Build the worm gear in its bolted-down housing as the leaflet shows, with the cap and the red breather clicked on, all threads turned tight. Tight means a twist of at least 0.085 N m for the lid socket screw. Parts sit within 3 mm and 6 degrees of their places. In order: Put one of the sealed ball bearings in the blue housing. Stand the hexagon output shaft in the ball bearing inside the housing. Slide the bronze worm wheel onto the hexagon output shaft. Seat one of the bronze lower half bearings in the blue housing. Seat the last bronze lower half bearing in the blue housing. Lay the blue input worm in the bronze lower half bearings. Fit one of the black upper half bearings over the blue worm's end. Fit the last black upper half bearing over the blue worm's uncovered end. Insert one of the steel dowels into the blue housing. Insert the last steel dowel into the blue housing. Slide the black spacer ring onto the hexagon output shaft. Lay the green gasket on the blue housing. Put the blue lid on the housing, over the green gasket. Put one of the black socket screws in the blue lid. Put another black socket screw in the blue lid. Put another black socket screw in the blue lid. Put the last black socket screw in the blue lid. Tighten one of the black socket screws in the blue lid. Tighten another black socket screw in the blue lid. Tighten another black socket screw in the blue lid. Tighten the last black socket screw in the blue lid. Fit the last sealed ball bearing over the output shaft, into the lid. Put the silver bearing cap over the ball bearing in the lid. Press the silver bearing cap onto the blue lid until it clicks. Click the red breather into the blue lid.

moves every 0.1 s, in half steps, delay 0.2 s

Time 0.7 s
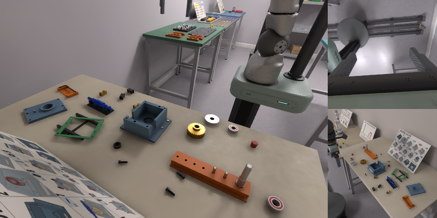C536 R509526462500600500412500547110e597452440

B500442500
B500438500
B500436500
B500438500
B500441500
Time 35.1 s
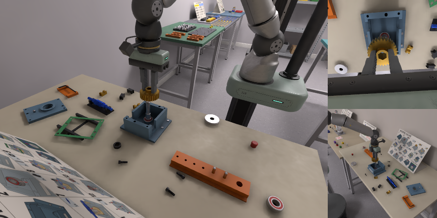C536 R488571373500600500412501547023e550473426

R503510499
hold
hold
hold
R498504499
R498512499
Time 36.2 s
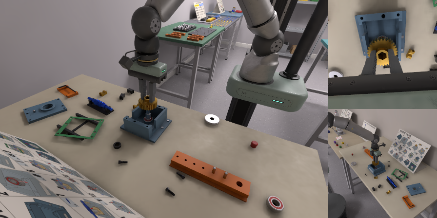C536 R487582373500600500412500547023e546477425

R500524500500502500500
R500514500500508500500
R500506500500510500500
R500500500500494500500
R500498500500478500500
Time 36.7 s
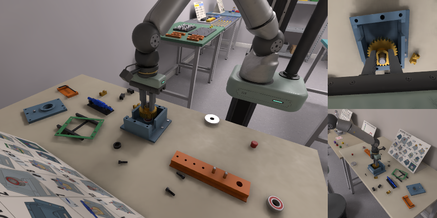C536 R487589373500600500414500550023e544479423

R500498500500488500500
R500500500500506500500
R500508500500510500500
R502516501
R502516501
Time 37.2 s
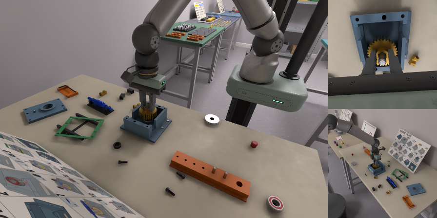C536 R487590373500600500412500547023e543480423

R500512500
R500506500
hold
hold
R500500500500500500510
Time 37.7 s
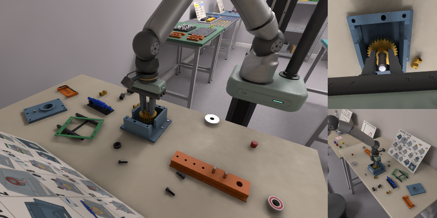C536 R487593373500600500412500547023e542482422

R500500500500500500508
hold
hold
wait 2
R500490500e499498508
R500474500
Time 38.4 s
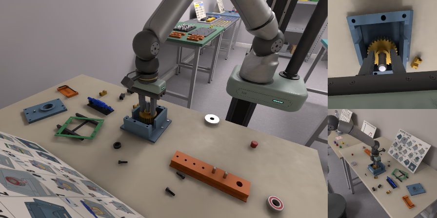C536 R487593373500600500412500547031e542482422

R499450502500498500500
R499430504500494500500
R491428516500476500500
R482442530500458500503
R476478541500444500500
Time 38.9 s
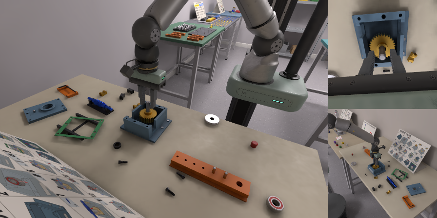C536 R487583373500600500411500545031e545477425

R474510546500436500503
R474530548501434498500
R474534548500434500503
R472534547500434500500e473528544
R474536548500434500504e471530543
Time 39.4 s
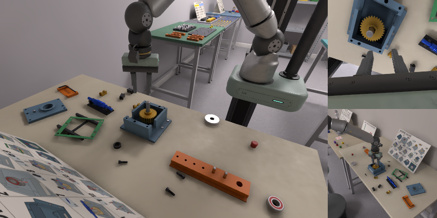C536 R481579385500600500400500493037e543478435

R478542541500444500500e473530535
R484546530499456502500
R491540516499474502500
R497530508
R500520500
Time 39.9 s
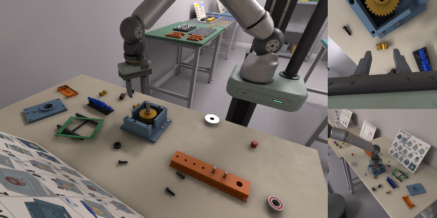C536 R474590396500600500419500441044e536486445

R500512500
hold
hold
hold
hold
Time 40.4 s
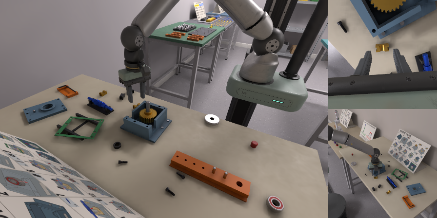C536 R474595397500600500421500438044e534488445

R500508500
R500518500
R500528500
R499532502
R499530502
R500522500500498500500
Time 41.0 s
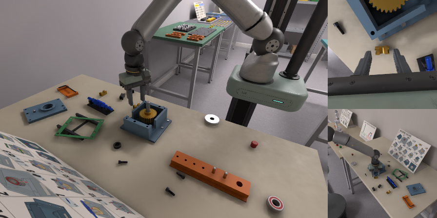C536 R474601397500600500421500439044e532491445

R501518498
R500516500
hold
R500502500
R500500500500500500460
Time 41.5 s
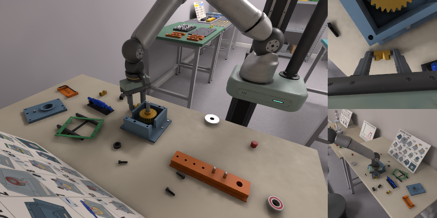C536 R474605397500600500422500438044e530493444

R500500500500500500460
R500500500500500500469
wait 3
R500488500
R498474499
R484464499
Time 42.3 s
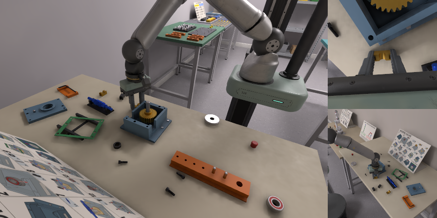C536 R474605397500600500422500438031e531493444

R471464499
R477488499
R487512500
R494518500
R498512499
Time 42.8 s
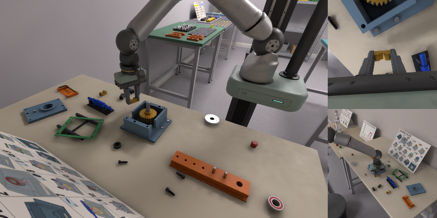C536 R470598397500600500422500438031e531493444

R500506500
hold
hold
R500510500
R500520500
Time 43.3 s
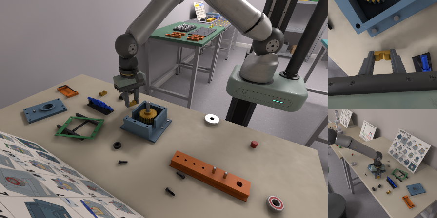C536 R469601397500600500422500438031e530495444

R500520500
R500512500
R500506500
hold
hold
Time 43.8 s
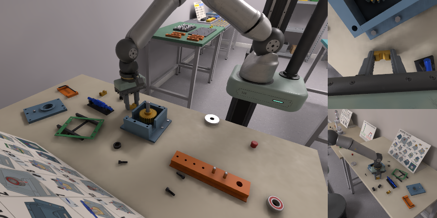C536 R469605397500600500422500438031e528496443

hold
R500502500500500500515
hold
R500500500
hold
hold
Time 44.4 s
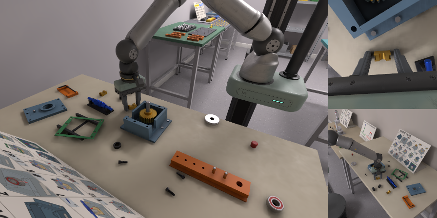C536 R469605397500600500422500438046e528497443

hold
R500486500
R500472500500502500500e508488509
R500454500500514500500
R500446500500528500500
R503460499500548500500
R500484500500564500496
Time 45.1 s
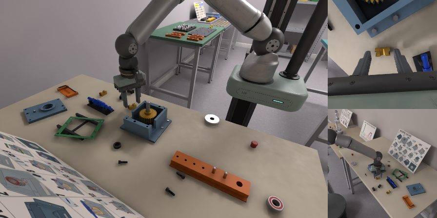C536 R469598397500600500417500444046e532492444

R498494499501570498500
R500494500501570498493
R499494502500570500500
R500494500500570500497
R500496500500572500500e508492484
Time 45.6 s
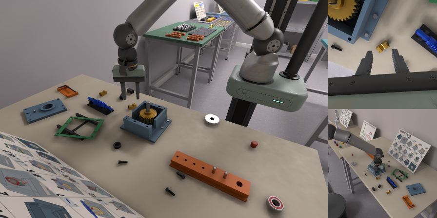C536 R469594397501600500400501496039e534488439

R500496500502572501500
R500494500502570501500
R499496497500566500495
R500506500500548500500
R500514500500526500500
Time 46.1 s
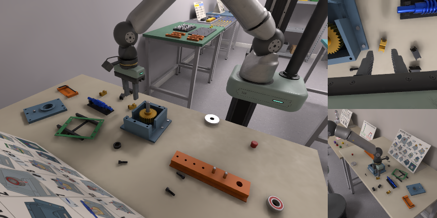C536 R469592397500600500421500561036e537485433

R500514500500510500500
R499512502
R500508500500500500500
R500502500
hold
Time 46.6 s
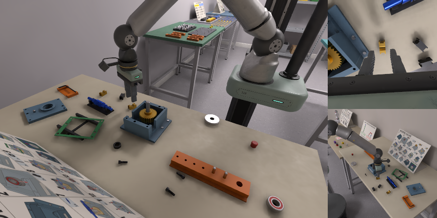C536 R469595397500600500438500578031e536486431

hold
hold
R500510500
R500520500
R500530500
R500536500
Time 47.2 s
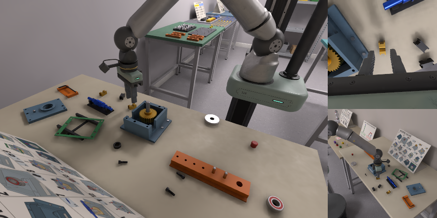C536 R469597397500600500438500578031e535487430

R500532500
R501522498
R501510498
hold
hold
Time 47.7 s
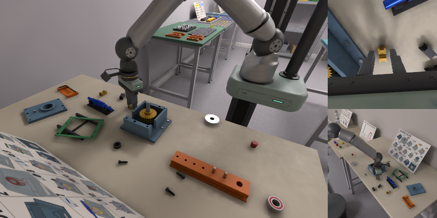C536 R469604397500600500438500578031e533491429

R500500500500500500469
hold
hold
hold
hold
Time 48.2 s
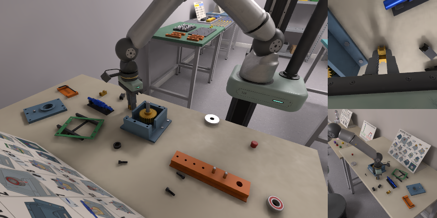C536 R469604397500600500438500578014e533491429

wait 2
R500486500
R499470496500498500500
R503452478500490500500
R507438454500480500500
R509436423500468500500e513488481
R511444403500460500500
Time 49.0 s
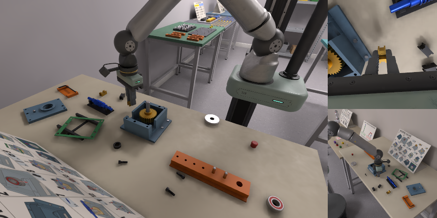C536 R470594391500600500432500573014e536487428

R511460404500460500500
R510474419500466500500
R506500451500480500500
R502522482500492500500
R499524497
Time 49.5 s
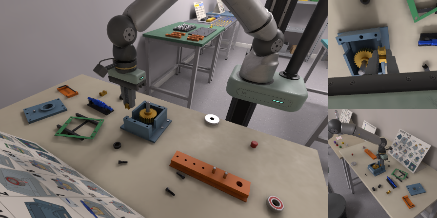C536 R472585369500600501412500548014e537488420

R500514500
hold
R500502500
hold
hold
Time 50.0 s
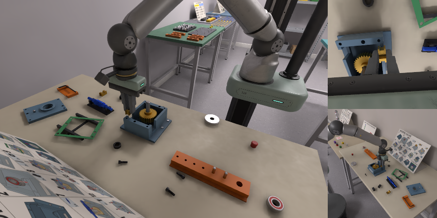C536 R472589369500600500412500547014e536490419

hold
R500502500
R501506498498500499500
R501506498
R500506500
hold
R498504499
hold
R501504498
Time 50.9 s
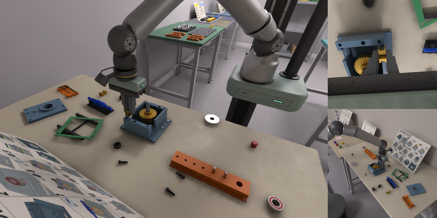C536 R472590369500600500412500547014e535491419

R502506501
R503506503
hold
R501508504
R499514502
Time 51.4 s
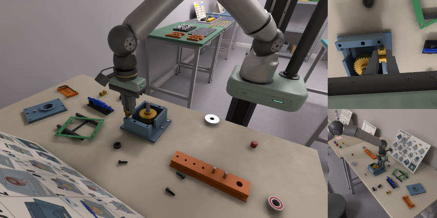C536 R472590369500600499412500547014e535490420

R500526500
R500540500
R500554500
R500560500
R500546500
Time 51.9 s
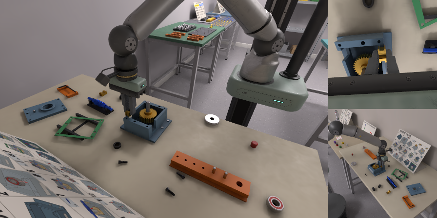C536 R472592369499600499412500547014e534492419

R500546500
R502542501
hold
hold
R502528501
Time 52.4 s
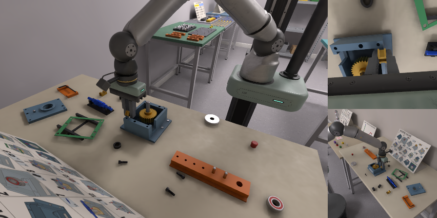C536 R472594369499600499412500547014e534492419

R502516501
R502500501
R502486501
R502474501
R500472500
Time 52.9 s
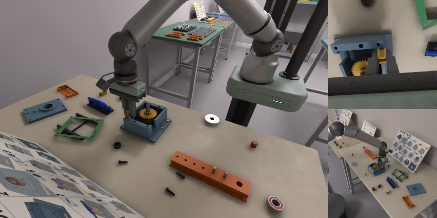C536 R472593369500600499412500547014e535492419

R500484500
hold
hold
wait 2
R500504500509500497500
R499506502518500491500
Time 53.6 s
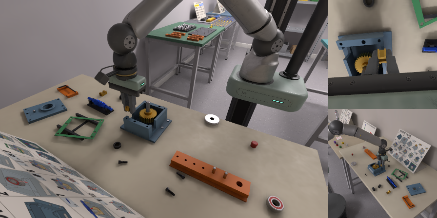C536 R472589369500600499412500547014e536490419

R500510500523500489500
R500508500527500488500
R500508500527500488500
R500508500520500490500
R501506503510502495500
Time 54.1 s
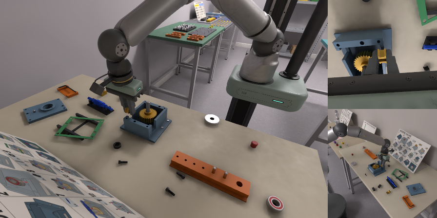C536 R472591369509598519412499547014e533501408

R500506500
hold
R498502499
hold
R503500499
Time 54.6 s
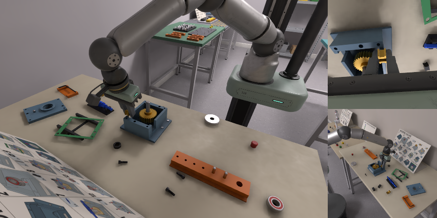C536 R472592369513596525412499548014e532504406

R504502499
R503500503
R499500504
R497502503
R497510501
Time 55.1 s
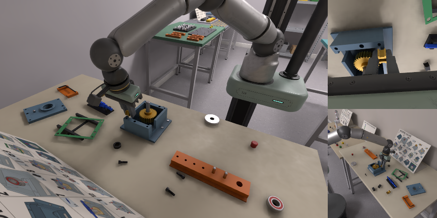C536 R473592369513596525412499548014e532503406

R500520500
R501530498
R501544498e488524498
R501552498503498499500e488528498
R501556498
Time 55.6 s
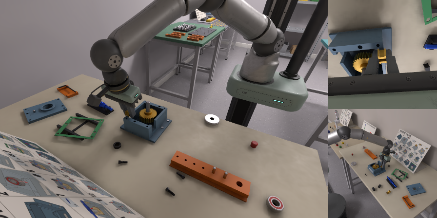C536 R472593369512596525412499548014e531504406

hold
R497504497500500500500
hold
hold
hold
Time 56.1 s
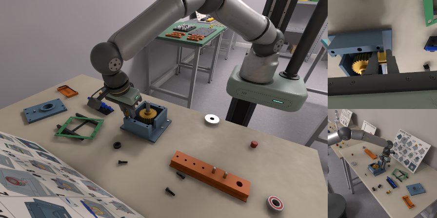C536 R472594369512596526412499547014e531506406

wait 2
R500502500
hold
R500500500503500499500
R501494503508500494500
R501488503515500492500
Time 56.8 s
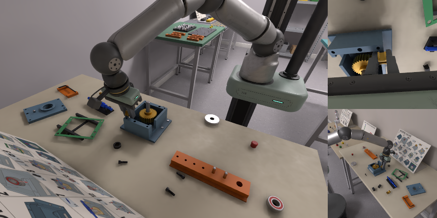C536 R472594369513596526412499547015e531506406

R502486501518500491500
R502488501518500491500
R502494501511500493500
R500498500
hold
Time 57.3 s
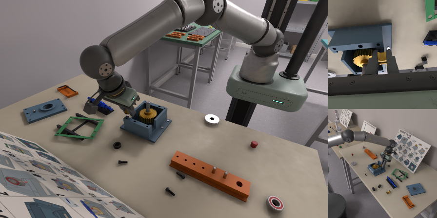C536 R472591370519590538412499547015e530513400

hold
R499504502509500497500
R501506503518500491500
R502508501
R499506502
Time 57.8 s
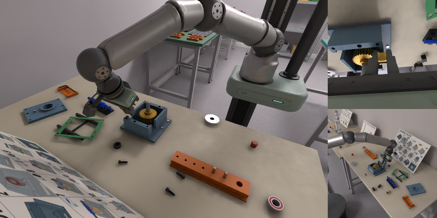C536 R473592370523587545412499547015e530520396

hold
R499504497
R499502497500500500500
R501502498
R503504499
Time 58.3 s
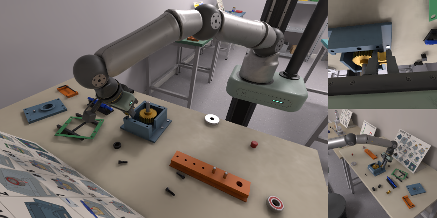C536 R472592370524586546412499547015e530522395

R504504501
R501502503
R497500503
R498508499
R499518497
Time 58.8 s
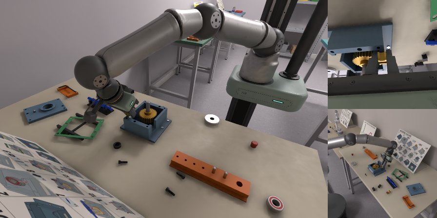C536 R473593370524586546412499547015e530522396

R501530498
R500544500
R500552500
R498554499
R500544500
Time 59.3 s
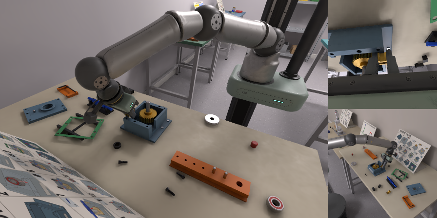C536 R473595370523586546412499548014e529524395

hold
hold
hold
R500530500
R500520500503500499500
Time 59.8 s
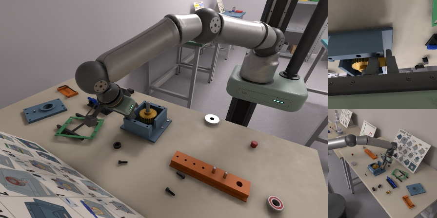C536 R472596370523586546412499547014e529525395

R500506500
R501494498503500499500
R499484497
R498478499
R499486502
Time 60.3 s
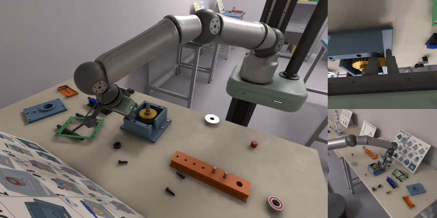C536 R472595370524585547412499547014e529525394

R500496500
hold
R500500500
R500498500
R500486500
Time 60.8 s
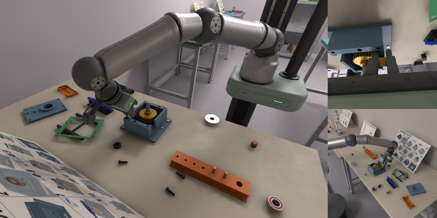C536 R472593370524585547412499547014e530525394

R499474504
R493468521490500505500
R484474541477500511500
R479500563463500517500
R475532576455500521500e503396623
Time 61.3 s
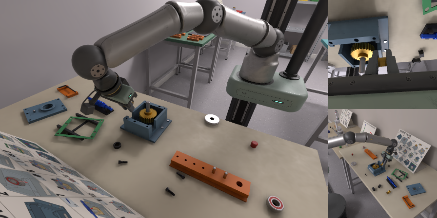C536 R471587373522588543412499547014e530518397

R475544574457500522500e503426617
R480546561462500519500
R488542536477500511500
R494536517490500505500
R498526499
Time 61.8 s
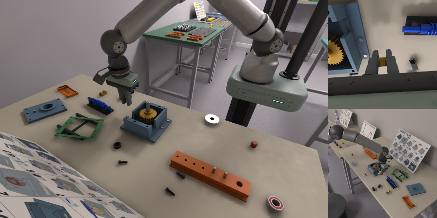C536 R465596391505600508412500547014e531495425

R500516500
R500508500
hold
hold
R500510500
